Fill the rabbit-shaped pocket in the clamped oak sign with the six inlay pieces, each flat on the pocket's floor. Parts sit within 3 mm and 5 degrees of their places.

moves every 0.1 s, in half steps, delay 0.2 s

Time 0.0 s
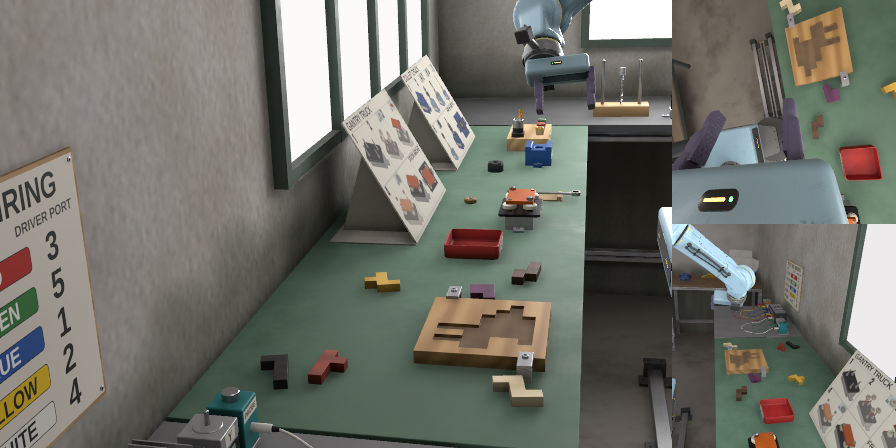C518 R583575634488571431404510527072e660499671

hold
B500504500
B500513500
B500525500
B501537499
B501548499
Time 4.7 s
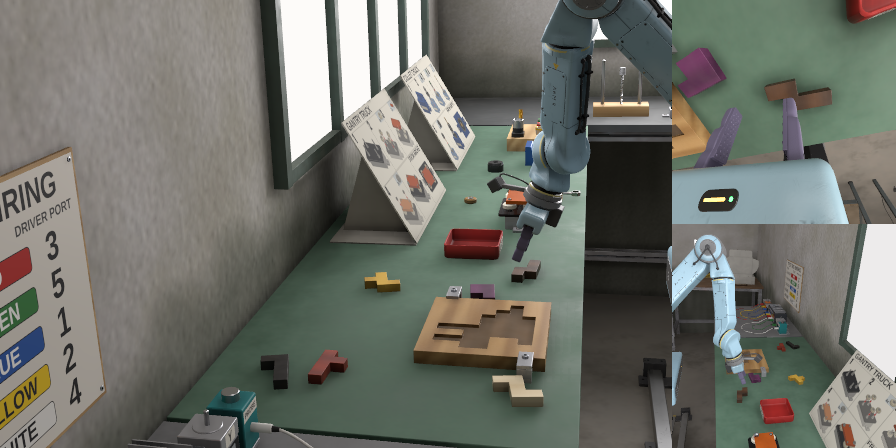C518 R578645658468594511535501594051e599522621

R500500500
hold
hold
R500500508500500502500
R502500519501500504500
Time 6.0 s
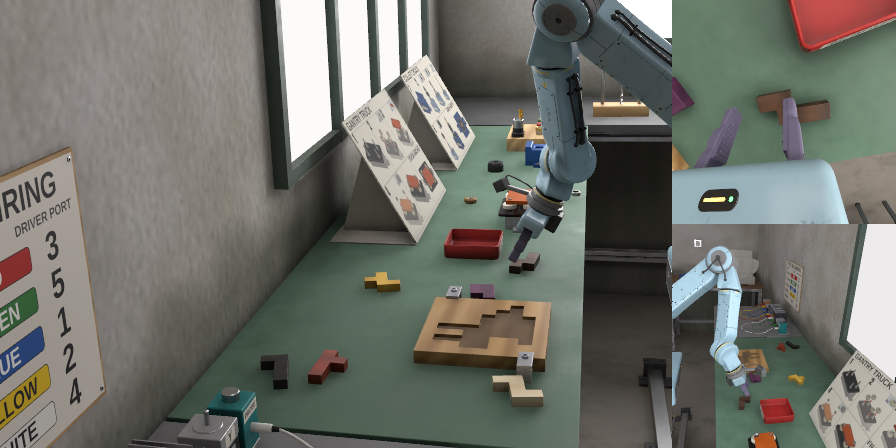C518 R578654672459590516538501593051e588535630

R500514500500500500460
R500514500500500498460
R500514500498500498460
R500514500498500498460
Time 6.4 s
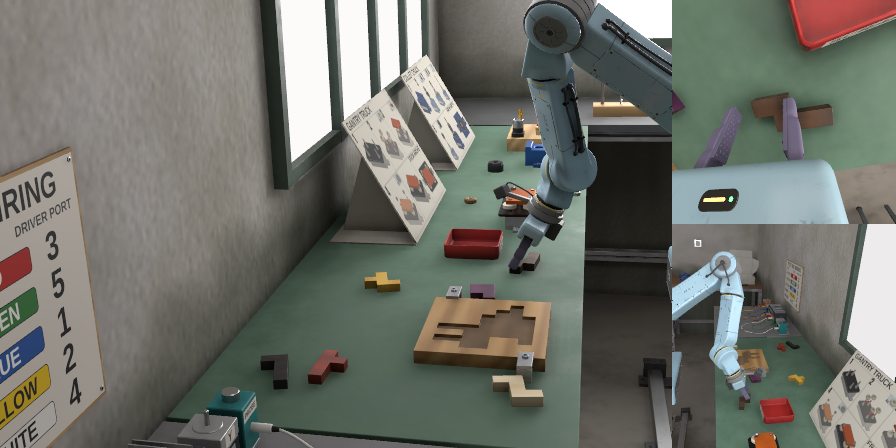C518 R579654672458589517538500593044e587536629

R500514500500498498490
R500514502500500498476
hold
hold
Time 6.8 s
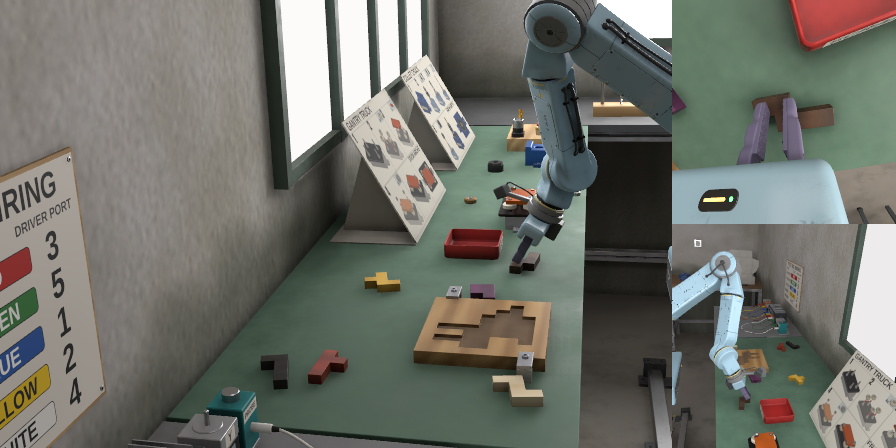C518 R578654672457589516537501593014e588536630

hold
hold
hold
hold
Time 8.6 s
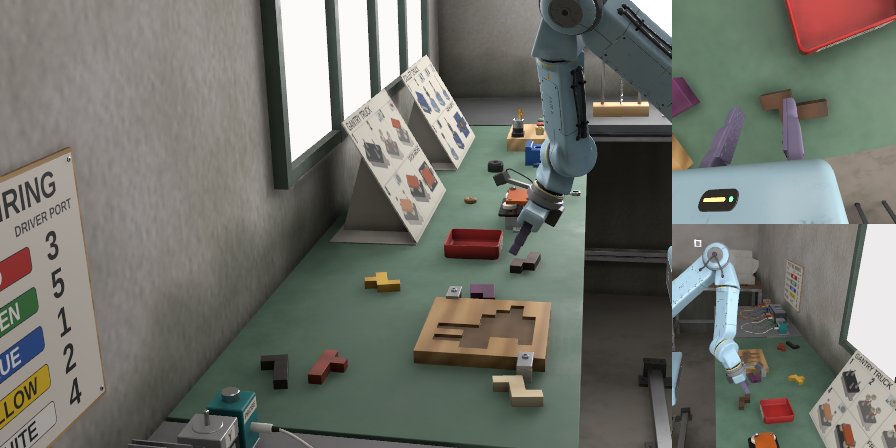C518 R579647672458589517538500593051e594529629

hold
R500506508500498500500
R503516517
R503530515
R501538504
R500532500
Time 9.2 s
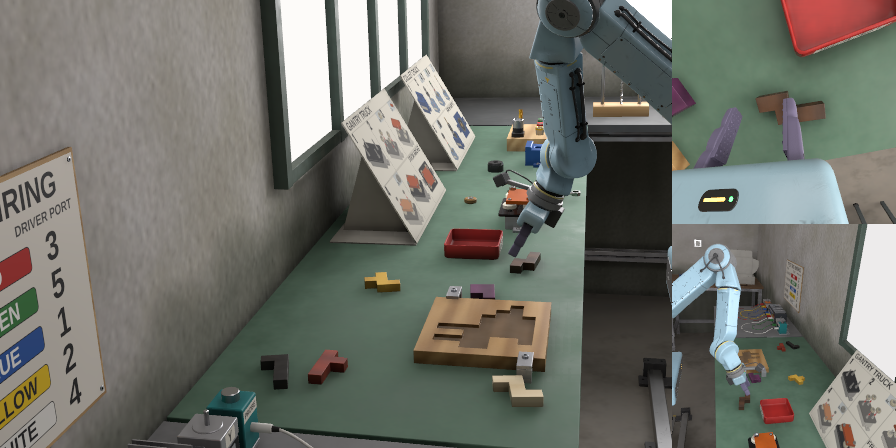C518 R579650674458589516537500593051e591532631

R500520500
R500510500
hold
hold
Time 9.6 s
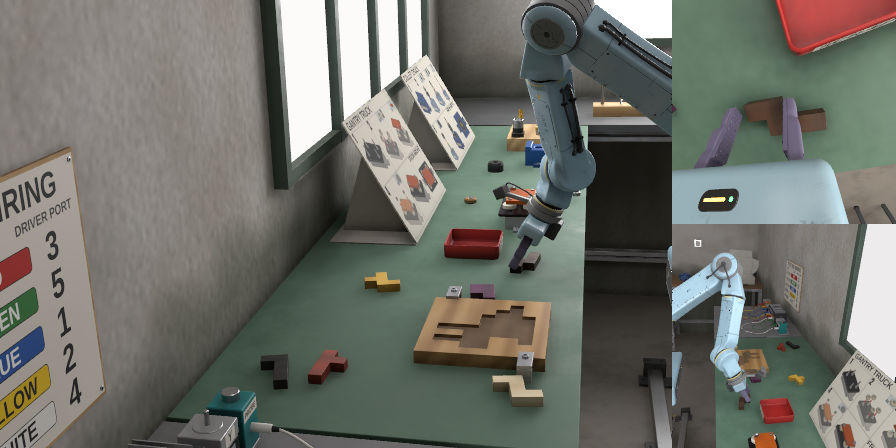C518 R579656674458589516537500593051e587538632

R500498500500500500460
R500500500500500500460
R500500500500500500460
R500500500500500500490
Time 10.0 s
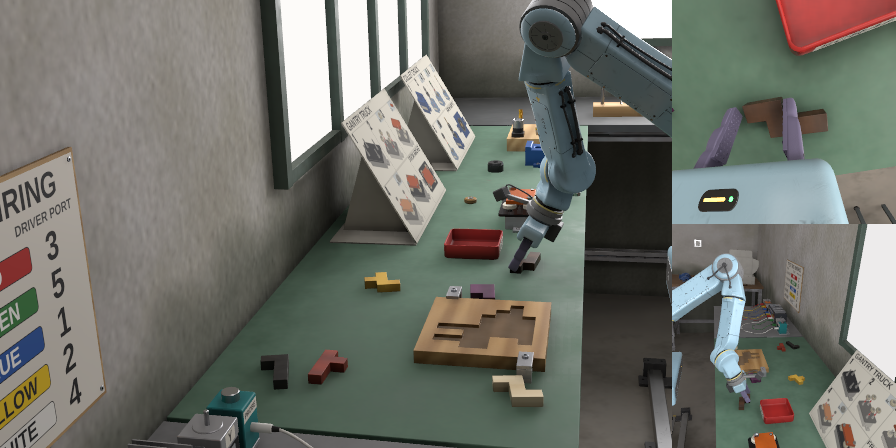C518 R579656674458589516537500593043e587537632

R500500500500500500490
R500500500500500500490
hold
hold
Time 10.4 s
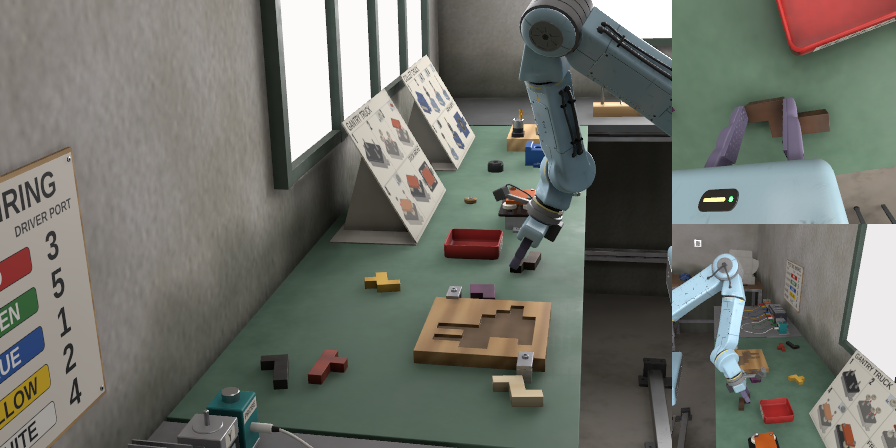C518 R579656674458589516537500593042e587537632

R500490500
R500478498
R498456489500496500500
R488440477500488500500
R476446448500474500500
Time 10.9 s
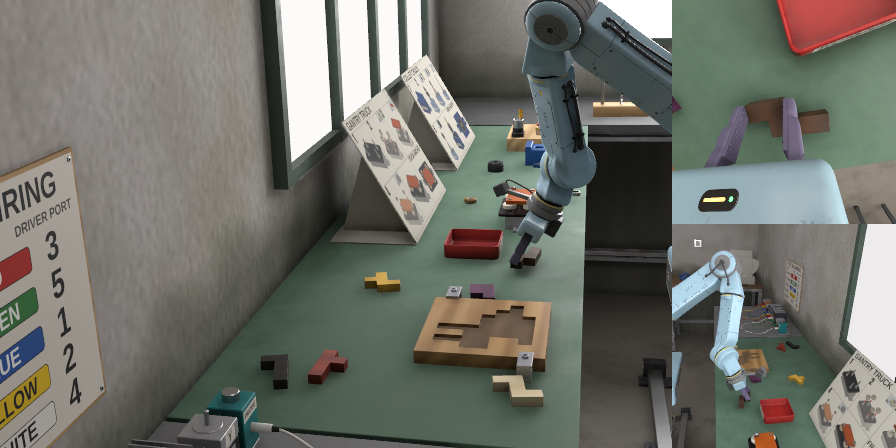C518 R578649673458589515535500594042e591532631

R464466419500460500500
R457484401500452500500e524474464
R456494395498450500500e513484466
R456498395498448500500e506492462
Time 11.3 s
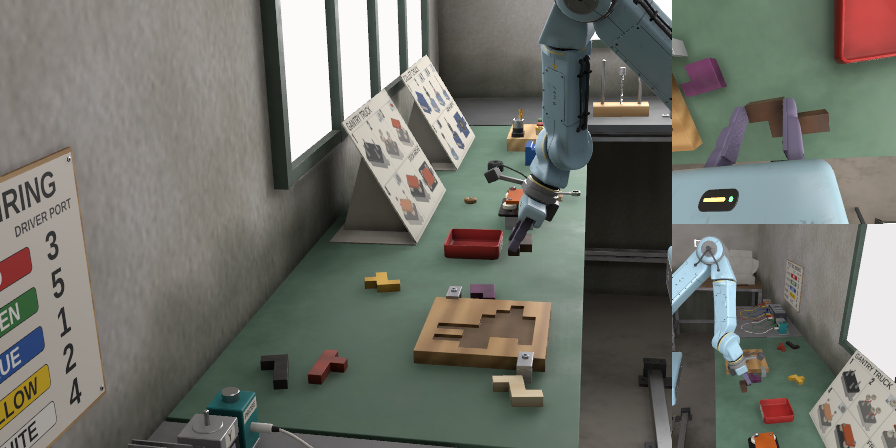C518 R571642655455589502505500600042e599522623

R455500395500448500500e501496464
R455500393500448502500e501498465
R458500395498448502500
R456498395498448500500
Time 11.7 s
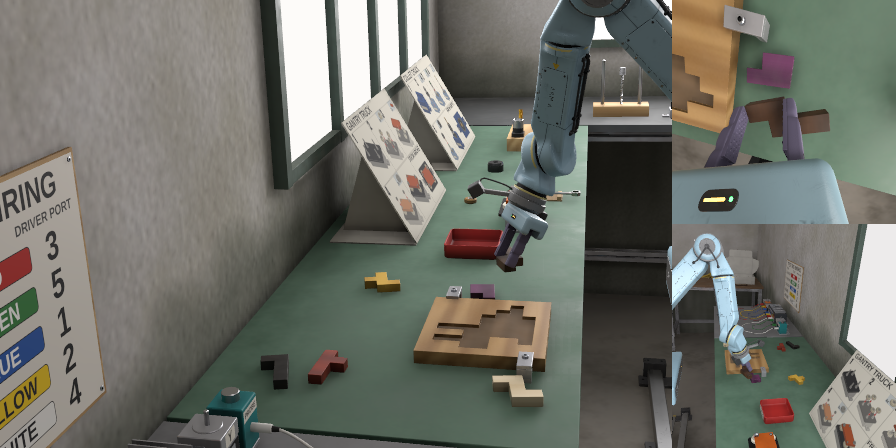C518 R563642635457589487471500596042e600521615

R456498395500448500500
R458500395500450500500
R458500395500450500500
R458498397500448500500
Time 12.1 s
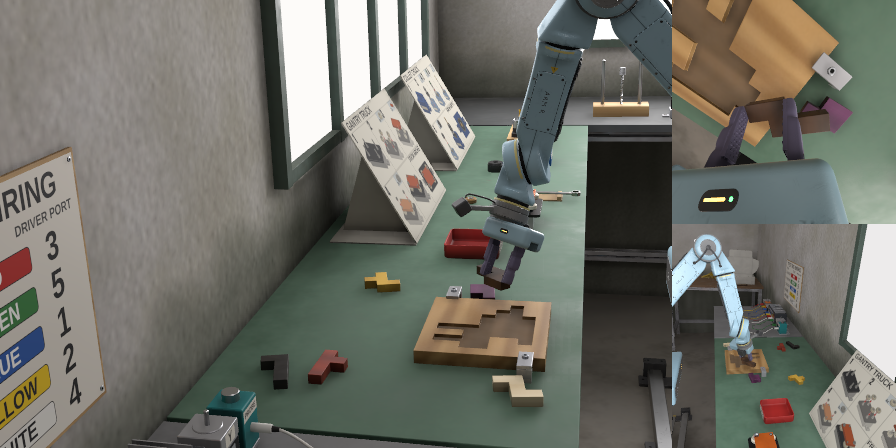C518 R553642611465589471437500578042e599522608

R460498398500448502500
R460500398498450502500
R462500398498450500500
R467508413500456500500
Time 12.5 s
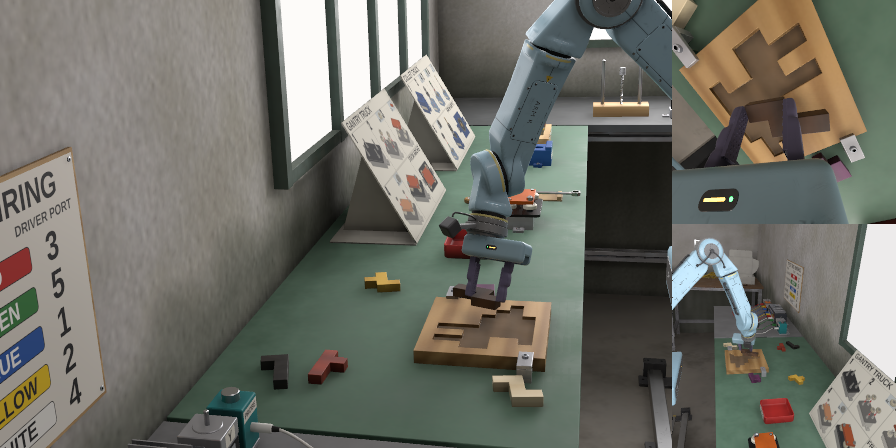C518 R545641589478589460412500548042e596526601

R475516435500468500500
R485522464500482500500
R493524486
R498514498
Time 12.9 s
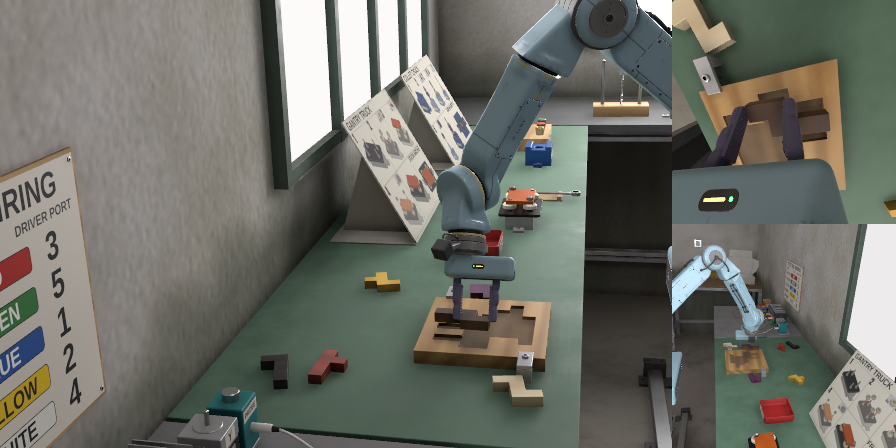C518 R539645574489589456403500524042e592533594

hold
hold
hold
hold
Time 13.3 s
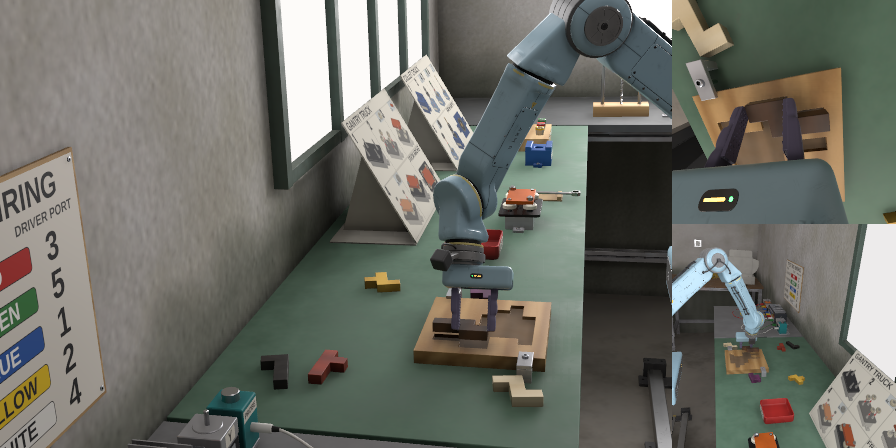C518 R539646574489589456403500524042e590534594

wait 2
R500502502500498500500
R500504502
R500508502
R500508502
R500508502
R500508502
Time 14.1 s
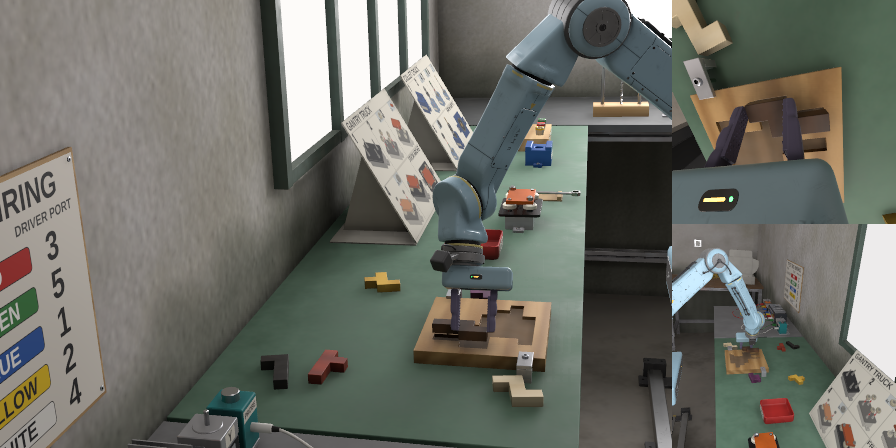C518 R539647574489589456403500523042e590535595

R502510500
R500508500
R500506502
hold
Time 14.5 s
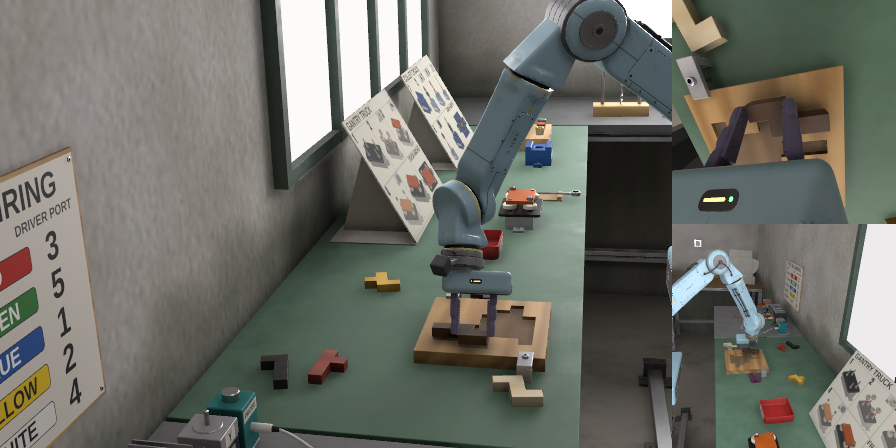C518 R539649574489589456403500523042e589536595

R500504502
R500504502
R500506500
R500508500
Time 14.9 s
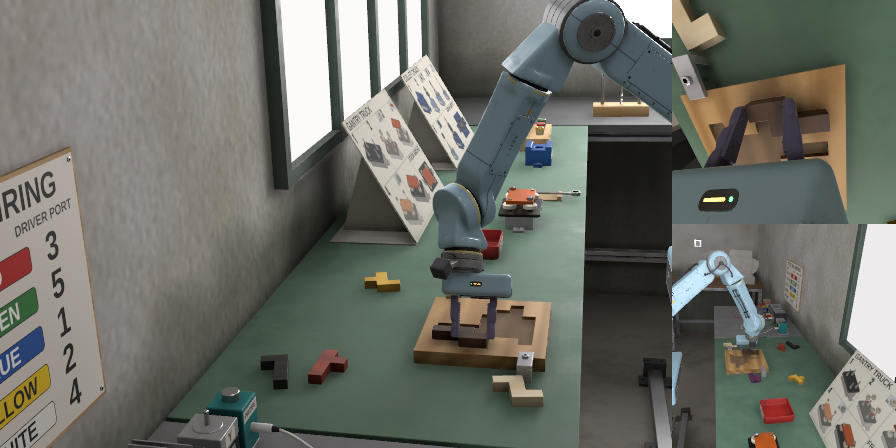C518 R539650575489589456403500523042e588536595

hold
R500502500
hold
hold
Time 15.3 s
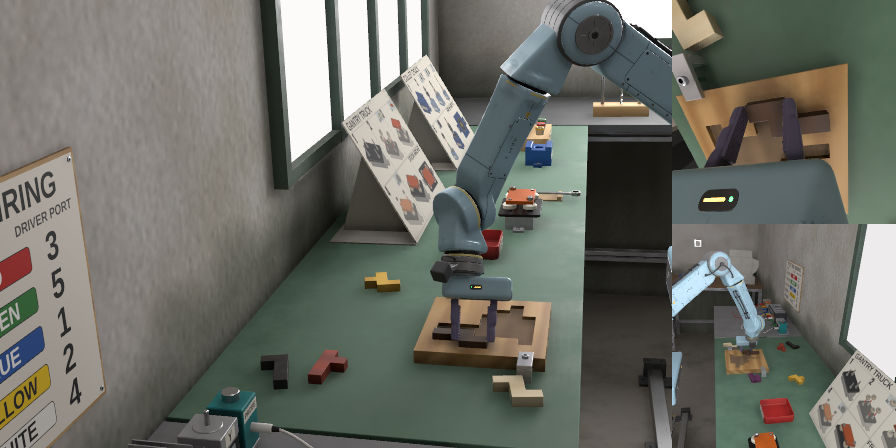C518 R539651575489589456403500523042e587537595

hold
R500502500
hold
hold
R500502500500500500510
R500502500500500500507
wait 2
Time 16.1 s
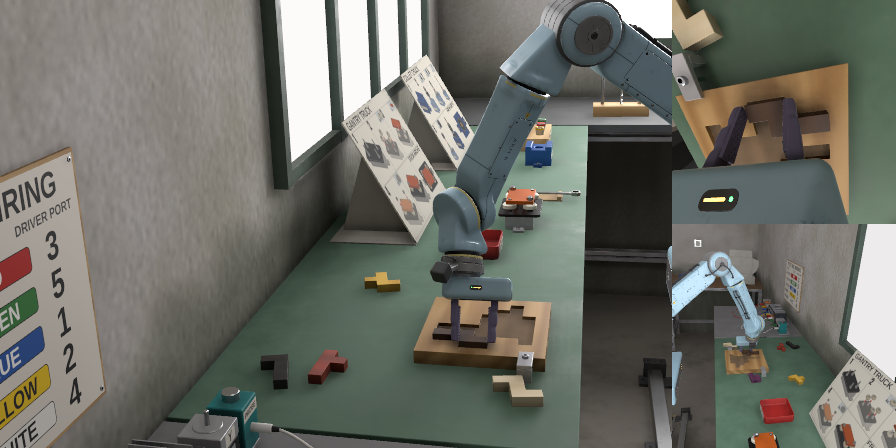C518 R539652575490589455403501523050e587537595

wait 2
R498500500
R496496501
R494480501
R490464500500504502500
R467462499500518502500
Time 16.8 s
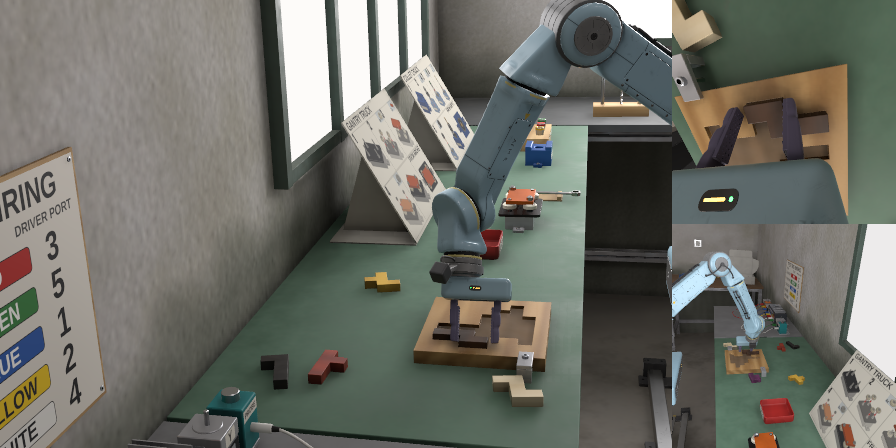C518 R538651575490589455403500523049e588537595

R436468501498532500480
R410482500498542500500
R398494501498550502500
R390498500497554504500
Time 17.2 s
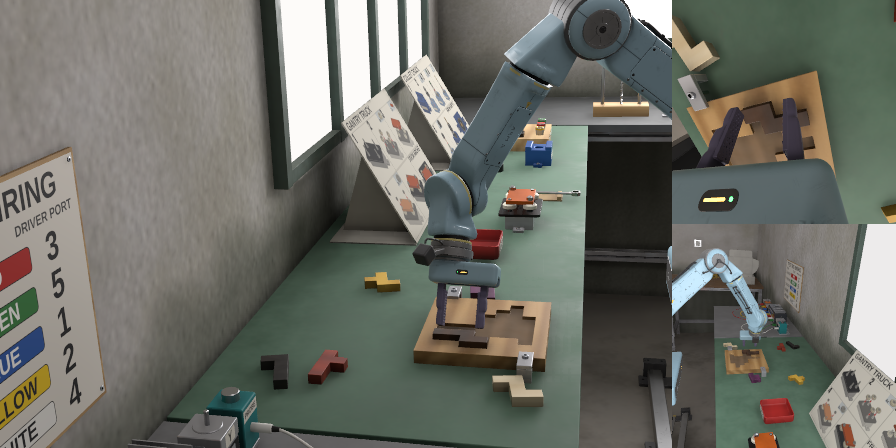C518 R528643575482588457408501539041e589537592

R387500501497556504500
R387500501497556504500
R389500502497556504500
R391500504499554504500
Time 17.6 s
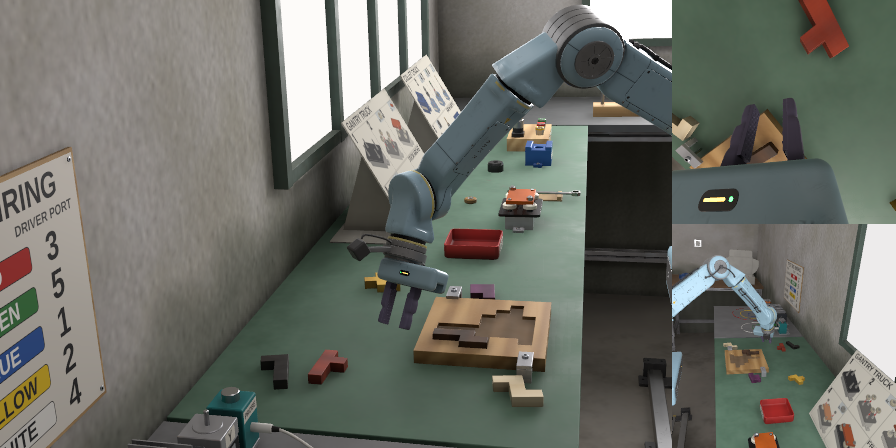C518 R502643575464587467435501576029e584548583

R395500503499552506500
R403500502499548506500
R412500502501544504500
R422502502501540504500
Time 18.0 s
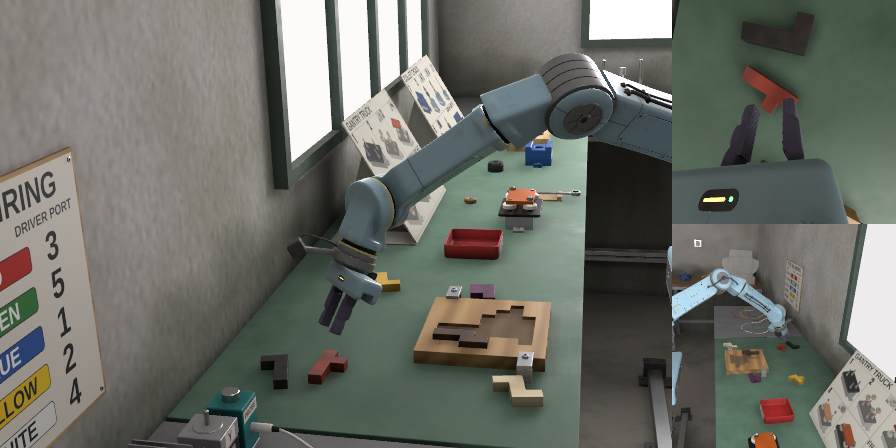C518 R480643575452586483468501595029e578567575

R436504501499532504500
R446508503499528504500
R465516503502518502500
R486522499
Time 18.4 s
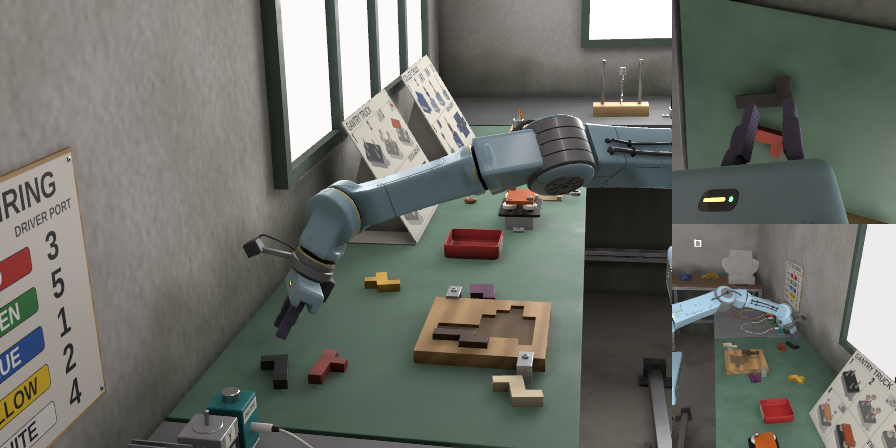C518 R466643576448585494491501600029e572587578

R496514501500502502500
hold
R500502502
hold
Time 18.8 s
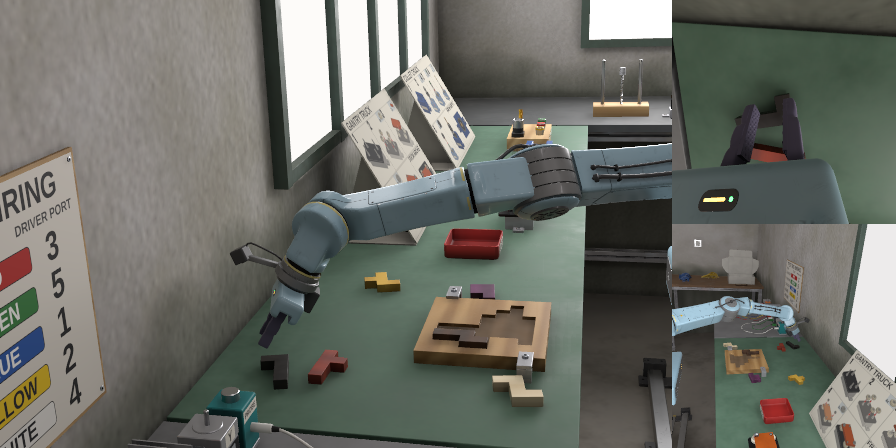C518 R463646576448585498497501600029e571592580

hold
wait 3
R499506504500502500500
R500514508500504500500
R500530508
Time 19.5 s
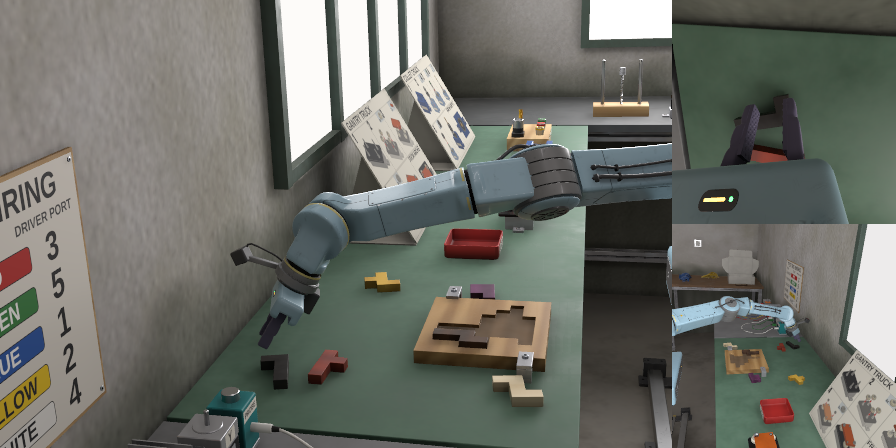C518 R463646576447585498497501600029e571592580

R500540502
R498534500
R500520500
R500508500
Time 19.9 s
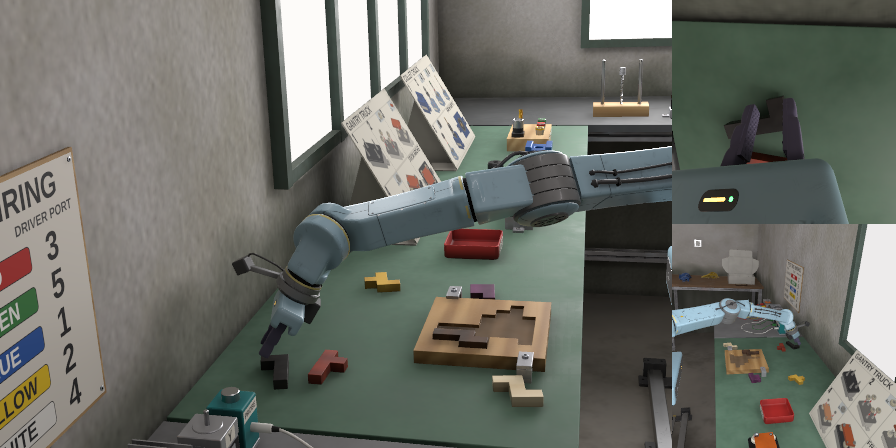C518 R463654577447585499498501600029e570596581

hold
hold
R502500500500500500471
hold
